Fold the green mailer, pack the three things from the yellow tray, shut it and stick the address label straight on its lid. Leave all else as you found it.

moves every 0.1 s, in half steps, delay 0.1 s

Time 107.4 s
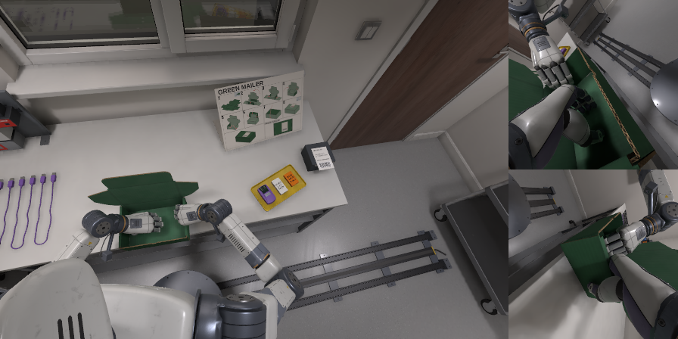C563 R464754321483587547407503463003t516549622i520569624m505566624r487565621l473568609e549711252 L427759304499599511401501483046t514484624i521425624m504421625r488420622l473418609e364715228

R494492500506500500500t502524487i500490497m500491497r500498500
R492492501520504497500t501517492i500493499m500493498r500499500
R490494501531506498500t500513494i500495499r500501500l500501500
R491494503535506499500t500511495i500497499m500494498
R491498503533504497500t499509496i500498499m500495498
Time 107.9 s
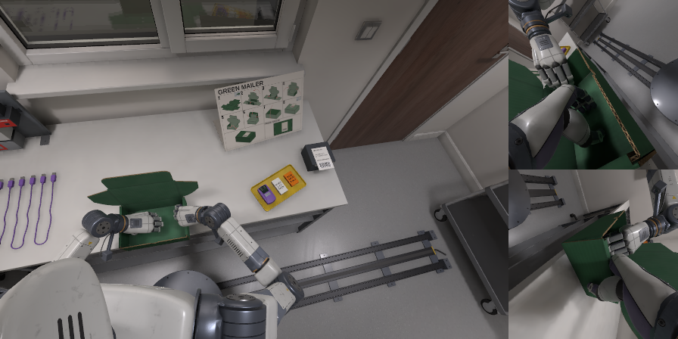C563 R464754322486581557407508465004t516548623i521569625m504566625r487565621l473567609e549712249 L427759304499599511401501483046t514485624i521425624m504421625r488420622l473418609e364715228

R492506503524504496500t497507497i500499500
R492516503516504497500t495506497i499500500e484510472
R494526502t494506498m500496499e483510476
R497530503506502498500t494506497m500498499e488508483
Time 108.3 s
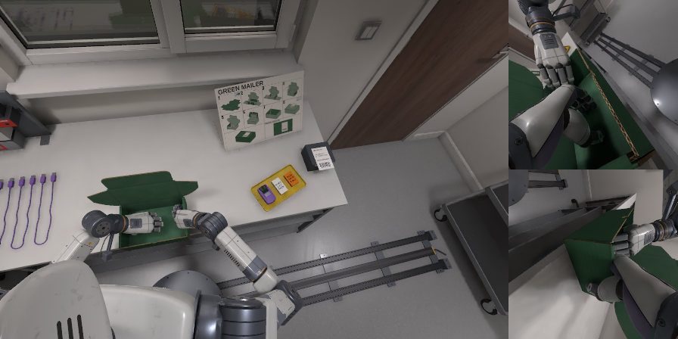C563 R463753322490571569406516470006t518546623i521569624m504565624r488565621l473568609e547714242 L427759304499599511401501483046t514485624i520425624m504421625r488420622l473418609e364715228

R499538504506502498500t499510496m500500501
R499542504
R499548504506500498500
R502550506508500497500t501511496
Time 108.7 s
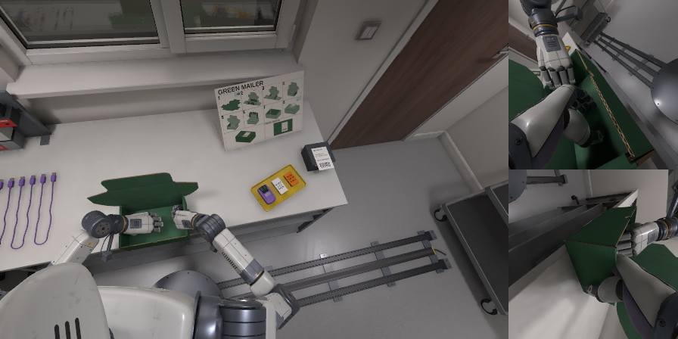C563 R463755322492572569405516473009t515543624i520569624m504565625r488565621l473568609e545715241 L427759304499599512401501483046t513484624i520425624m504421625r488420622l473418609e364715228

R504548505508498497500
hold
hold
hold
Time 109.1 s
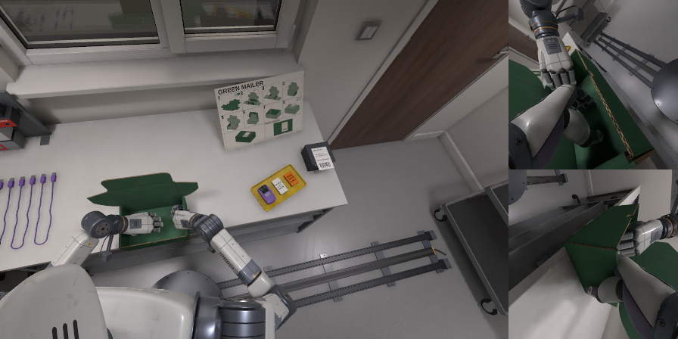C563 R462755322494573568405517474010t514542624i520569624m504565625r488565621l473568609e544715241 L427759304499599512401501483046t513484624i520425624m504421625r488420622l473418609e364715228

R500504506498500501500 L500504506498500501500
hold
Rt503512496 L500504506500500500500
Rm500498499
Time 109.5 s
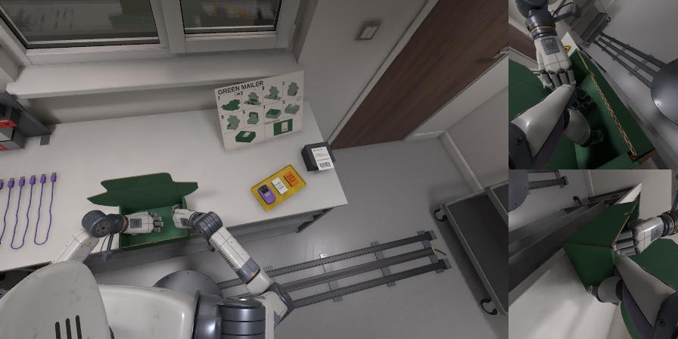C563 R463755323496576565405517475008t514545624i520569624m504565625r488565621l473568609e543716242 L427759305499599511401501483047t516485624i521425625m504421625r488420622l473418609e364715228

Rt501510497
hold
hold
R499506498
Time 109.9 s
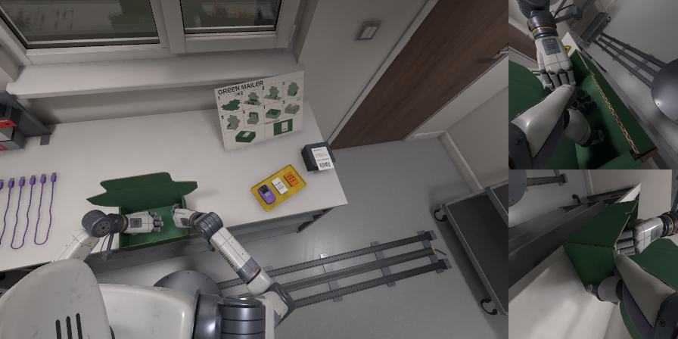C563 R462755323496574567405517475007t515545624i520569624m504565625r488565621l473568609e543716242 L427759305499599511401501483047t516485624i521424625m504421625r488420622l473418609e364715228

R509506514t500509496 L510504518
R521506537 L524504540
R532506557 L532504559
R538506563503498501500 L536504564
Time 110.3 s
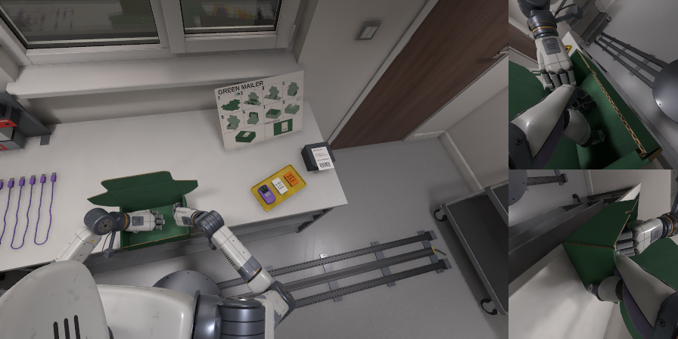C563 R464755326496574567405517475007t515546624i520569624m504566625r488565621l473568609e544715244 L429759308499599511401501483048t516486624i521423625m504421625r488420622l473418609e366716231

R538504563t499507497 L536504564
R538504561e512486536 L535504560
R528504545 L525504544
R514504523m500496499 L512504523
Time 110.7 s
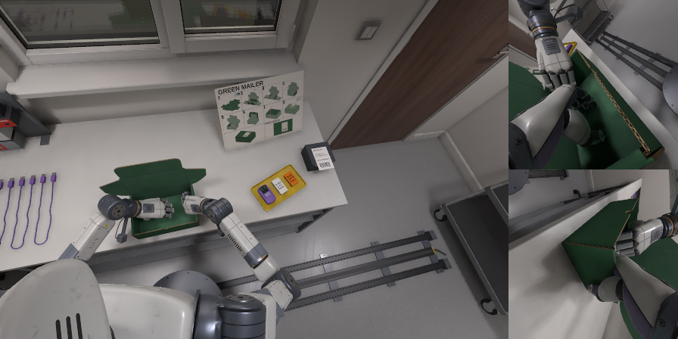C563 R471755338496574567405517475007t515546623i520570624m504566625r488565621l473568609e547712252 L436759320499599511401501483048t516486624i521423625m504421625r488420622l473418609e374719243

R504504507
R501504502t499507498
hold
Rt499505498m500497499 L497492503t499493500i500508500m500505500r500507500l500507500
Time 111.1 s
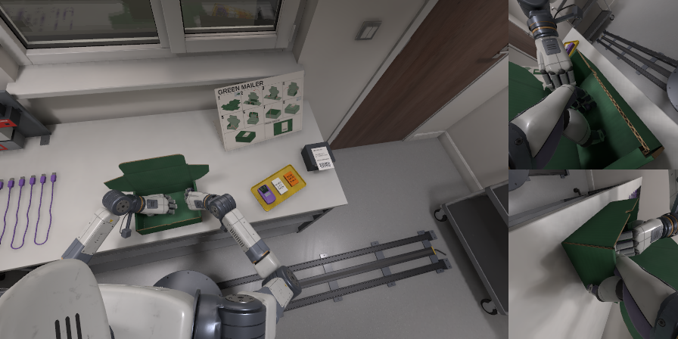C563 R473755341496574567405517475007t515546623i520570624m504566625r488565621l473568609e548711254 L438759322499599511401501483048t516485624i521423625m504421625r488420622l473418609e375719246

Rt500501499m500499500 L492450503500498500500t500479497i500515498m500509499
Rt500498500i500502500m500502500r500502500l500502500 L486406503500494500500t502466491i499521496m500512498
Rt500496500i500504500m500504500r500504500l500504500 L478386499500490500500t503465487i499518495m500512497
R502500499501500502500t500491500i500507500m500507500r500507500l500507500 L473400494500488500500t499514503i500490502m500497501
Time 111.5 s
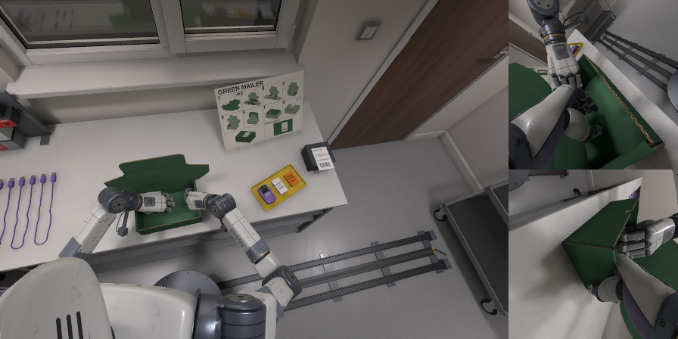C563 R473755341495574567405517475010t515545624i520571624m504568625r488567621l473569609e548711254 L436747323499599511402501480007t517459619i520441622m504432624r488427622l472425609e373718248

R502498499t500470500i500519501m500518500r500517501l500517500 L480442496500490500500
Rt500460501i500529501m500527500r500527501l499525497 Lm500493502
Rt500466500m500521500r500521500
Ri501509499m500508499r500510499l500508498
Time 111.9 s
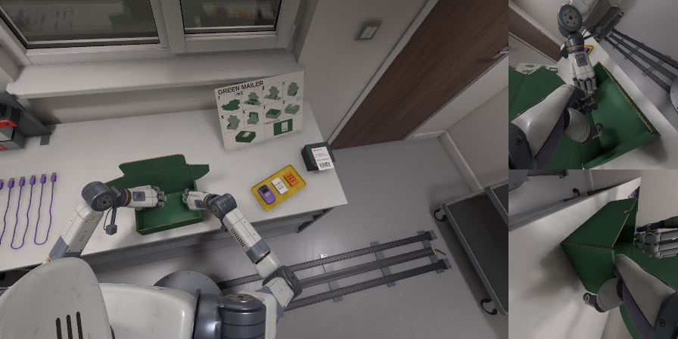C563 R473755341495574567405516475056t515518625i520592626m504586626r488585622l472588609e548711254 L433736322498599511403501475033t515476624i521429625m504428625r488427622l472425609e372718248

R500500500500500500500i501496500 L500500500
R503480495492500501500m500499500 L483490493503492497500
R506446487478500503500i500495499 L454476484506478494500
R508416480466500505500 L432466472510468492500
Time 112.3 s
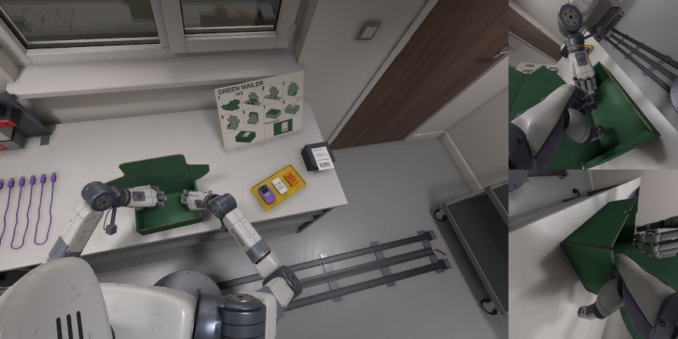C563 R473754340495575566405516475081t515500624i521597626m504594625r488595621l472596607e548711254 L432736322499599512404502473036t515479624i521428625m504428625r488427622l472425609e372718247

R509406476460498507500i500498500 L424464469510464492500
R525414481460502507500 L422466469509464490500
R556432492464510506500 L421470474509464489500
R587448500468518505500e539470504 L425474479505466484500
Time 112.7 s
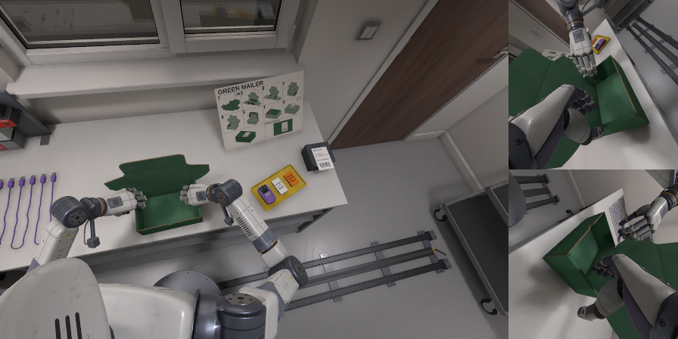C563 R475737335491588546404505472080t515499624i521594625m504595625r488595621l472596607e553706262 L417729316501598518413510452036t515479624i521428625m504428625r488427622l472425609e366716230

R600462502473524503500e545472489 L435476488499470477500
R603474505476530504500 L443476500490474472500
R599486505480534505500 L453478510487480468500
R594494502486534503500 L461482515485484467500
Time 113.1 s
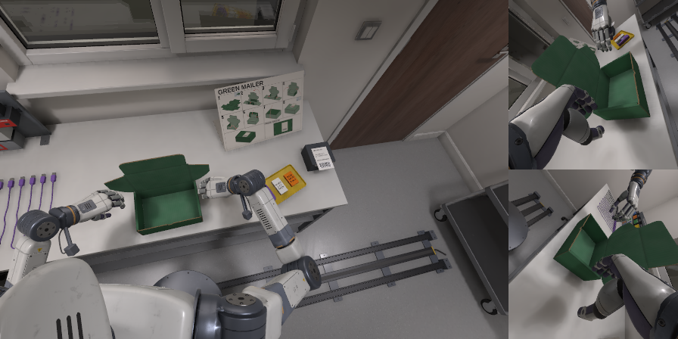C563 R497728335495596527401497490080t515499624i521594626m504595625r488595621l472596607e564699259 L403723314514597519430523433036t515479624i521428625m504428625r488427622l472425609e364713217

R589500500491536503500 L468484517482488466500
R583504497491538503500 L470486518482490466500
R582506498492538503500 L472488518482490466500
R580506500492538503500 L475492519482490464500
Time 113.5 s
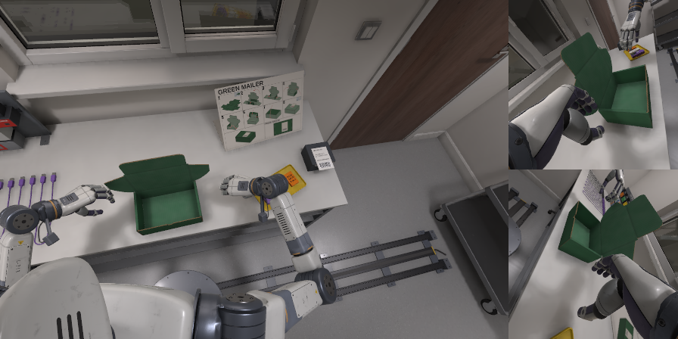C563 R512728335498598521401495513080t515499624i521594626m504595625r488595621l472596607e570695252 L398720316534594511441530425036t515479624i521428625m504428625r488427622l472425609e363713220

R580506500492538503500 L475494519480492465500
R580506498492538503500e518486458 L474496517482492464500
R580506498494538502500 L475496515482490466500
R582506498494538502500 L478498516482490464500
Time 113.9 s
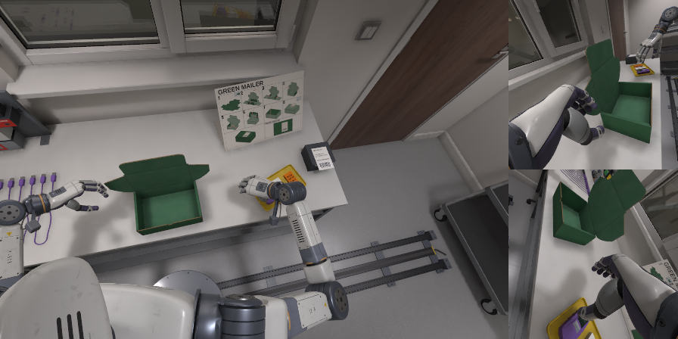C563 R531729335501599516409494541080t515499624i521594626m504595625r488595621l472596607e576691241 L393718320558581501455533417036t515479624i521428625m504428625r488427622l472425609e363714225

R582506500492538503500 L480498515480492465500
R582506500493538504500 L479500513480492465500
R580508498493538504500 L479502513482490466500
R582506498492538503500 L481504513482490466500
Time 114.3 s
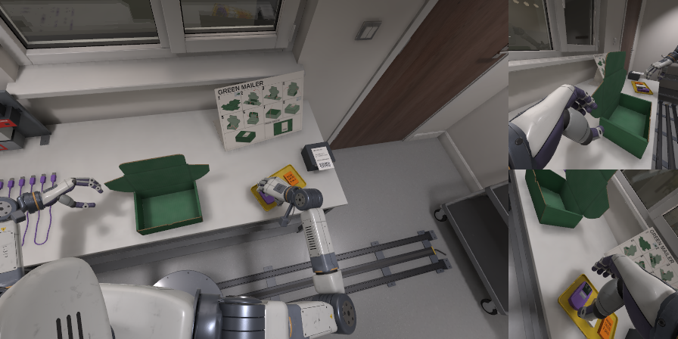C563 R547731335501599511424494564080t515499624i521594626m504595625r488595621l472596607e579688235 L389717322576564495469531410036t515479624i521428625m504428625r488427622l472425609e364715228

R582506498492538503500 L482504510482490464500
R582506500492538503500 L482504510482492464500
R582506500492538503500 L484506510482492464500
R582506500492538503500 L488508508482492466500
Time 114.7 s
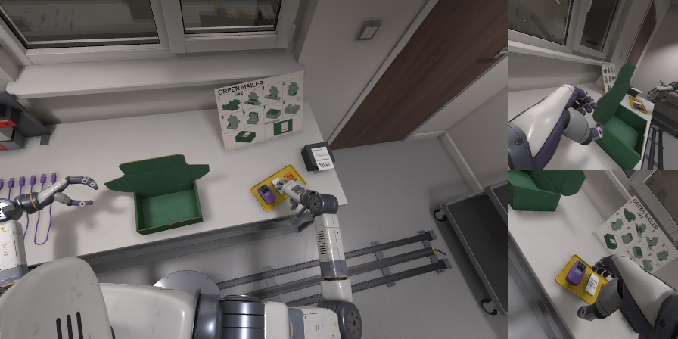C563 R562732334501600505441496581080t515499624i521594626m504595625r488595621l472596607e580686232 L386716324589545494481526406036t515479624i521428625m504428625r488427622l472425609e366716230

R582506500492536503500 L489508506482490466500e523510505
R565504499494528502500 L489508506482490466500
R534502499498516501500 L492508507482490464500e499500492
L493506504484494472500e475488483
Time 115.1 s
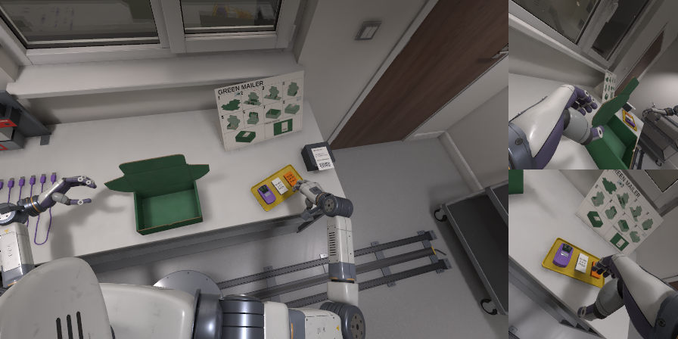C563 R578733334499600500463500593080t515499624i521594626m504595625r488595621l472596607e581684231 L384717326598518497494517402036t515479624i521428625m504428625r488427622l472425609e369717231

Le476488485
R498500501
hold
L503500501
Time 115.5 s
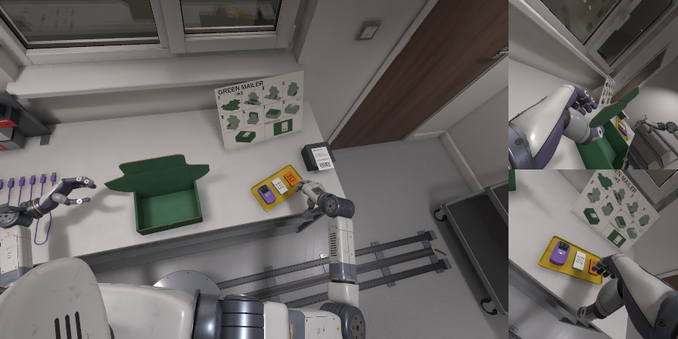C563 R578733334500600500464499593080t515499624i521594626m504595625r488595621l472596607e581684231 L383717326600509498497512401036t515479624i521428625m504428625r488427622l472425609e366716229

hold
hold
R499498496 L499500498
L499498498
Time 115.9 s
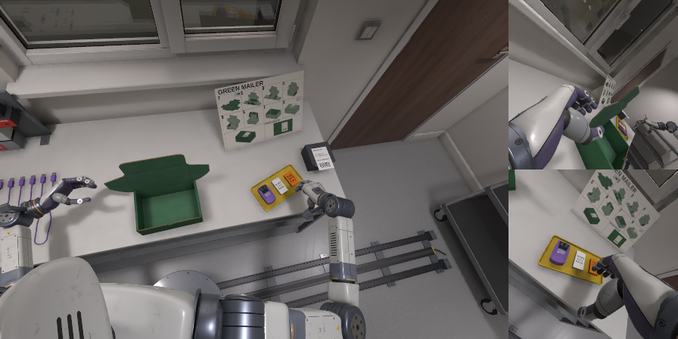C563 R578733334500600500464500593080t515499624i521594626m504595625r488595621l472596607e581684231 L383717326600509498497512401036t515479624i521428625m504428625r488427622l472425609e366716229

R501500497
hold
hold
hold
B501497505
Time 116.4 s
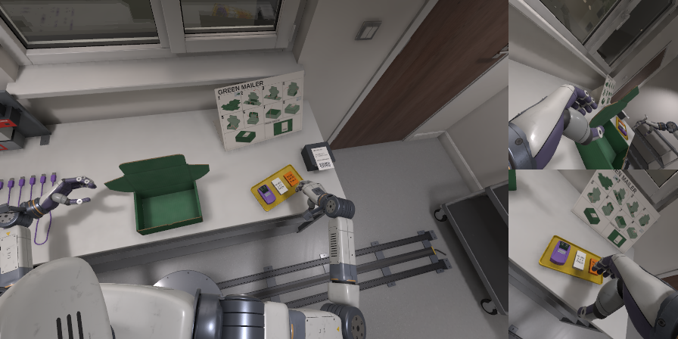C563 R579733333500600500464500593080t515499624i521594626m504595625r488595621l472596607e581684231 L383717326600509498497512401036t515479624i521428625m504428625r488427622l472425609e366716229

B504488518
B506475536
B508464552
B509458559
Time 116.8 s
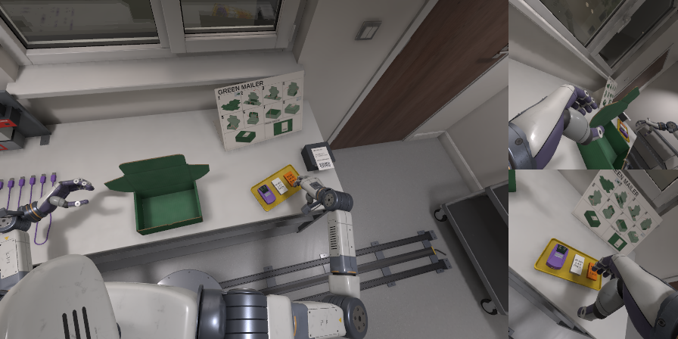C563 R576732344500600500458500591080t515499624i521594626m504595625r488595621l472596607e588684245 L382717322600509505504512401036t515479624i521428625m504428625r488427622l472425609e375716223

B507457560
B504464551
B502475536
B500488518
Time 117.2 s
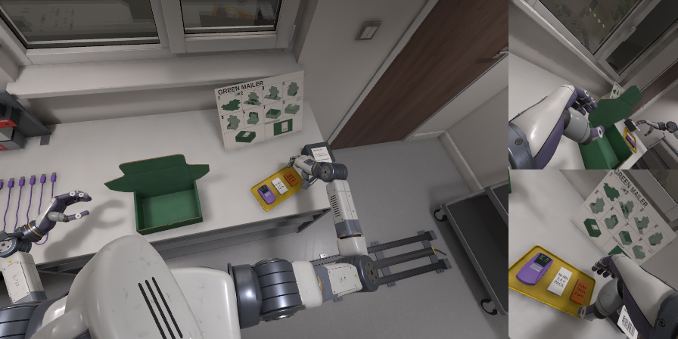C563 R572733365499600500443500582080t515499624i521594626m504595625r488595621l472596607e599684268 L384717313597509521520512403036t515479624i521428625m504428625r488427622l472425609e391716213

hold
hold
hold
hold
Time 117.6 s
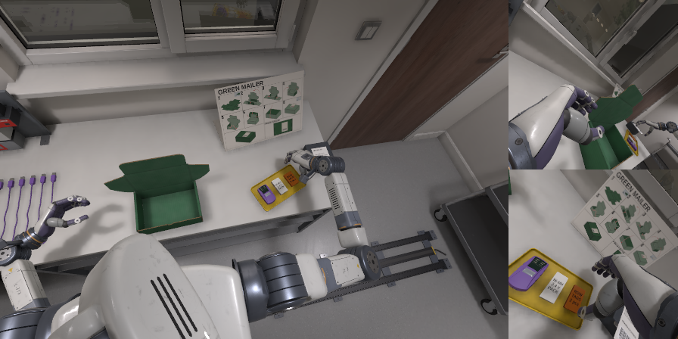C563 R571733367500600500442500581080t515499624i521594626m504595625r488595621l472596607e599684268 L384717311597509523522512403036t515479624i521428625m504428625r488427622l472425609e392716212

hold
hold
hold
hold
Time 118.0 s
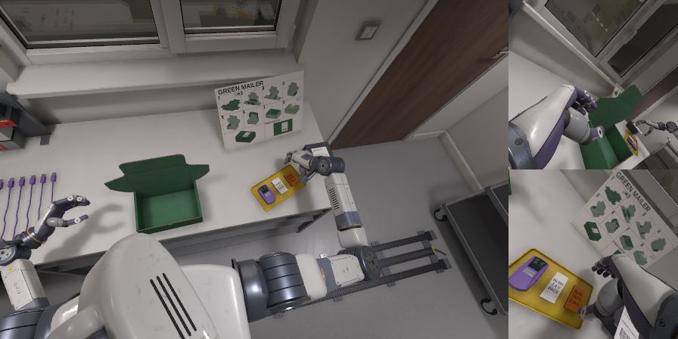C563 R571733367500600500442500581080t515499624i521594626m504595625r488595621l472596607e599684268 L384717311597509523522512403036t515479624i521428625m504428625r488427622l472425609e392716212

R509536501m500499500l500499500 L501500535500498500500e487500519
R518570502 L505502572500494500500e478500541
R520590504 L506502593500492500500e474500555
R517580507l500498501 L504502587498492501500e481498555
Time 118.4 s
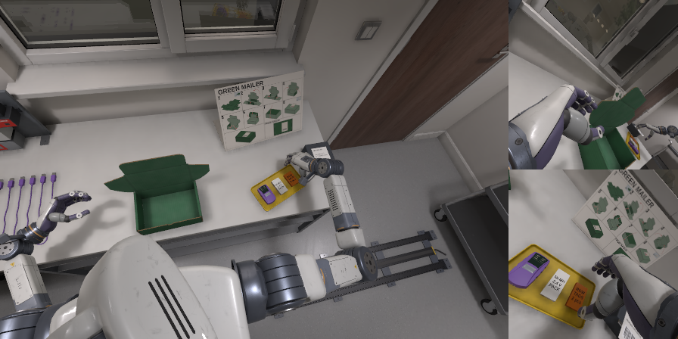C563 R573741367500600500442500581080t515499624i521594626m504594625r488595621l472595607e596688269 L385717320596509525524512404036t515479624i521428625m504428625r488427622l472425609e388716219

R509572503 L501500554e489498535
R502562499499500498500 L501500521e496500514
R499546498l500501500
R499532498
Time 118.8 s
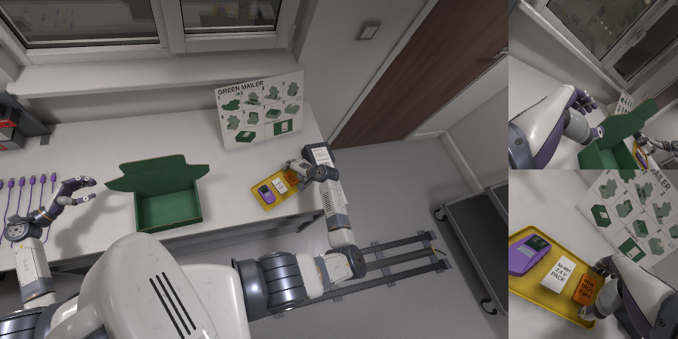C563 R575754368500600500442500581080t515499624i521594626m504594625r488595621l473593608e593692270 L385717330596509527526511404036t515479624i521428625m504428625r488427622l472425609e387716224

R501516502l500502499 L500500500
hold
R500500500
hold
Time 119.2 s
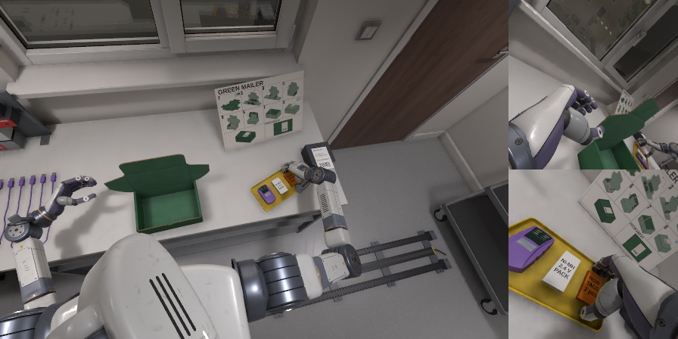C563 R575759368500600500442500581080t515499624i521594626m504594625r488595621l473593608e591694270 L385717330596509528526511404036t515479624i521428625m504428625r488427622l472425609e387716224

Rl499503499
Rt500513500i500489500m500488500r500488500l499488501
hold
Rt500512500i500489500m500488500r500488500l500493501
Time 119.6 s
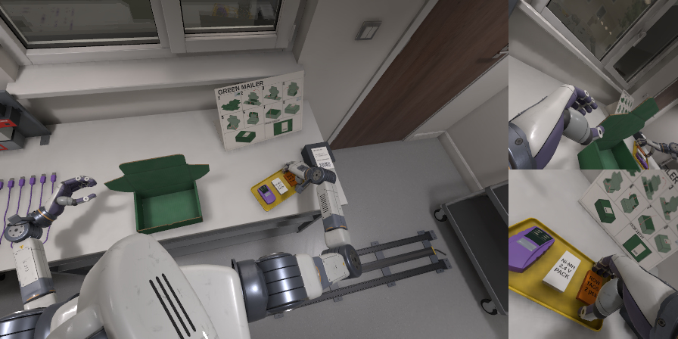C563 R575759368500600500442500581067t515506624i521588626m504587625r488588622l473585609e591694270 L385717330596509528527511404036t515479624i521428625m504428625r488427622l472425609e387716223

Rt500501500i500501500m500501500r500497500l500502500
Rt500506500i499500500m500501500
Rt500512500i500498500m500500499
Rt500512500i500496500m500497500
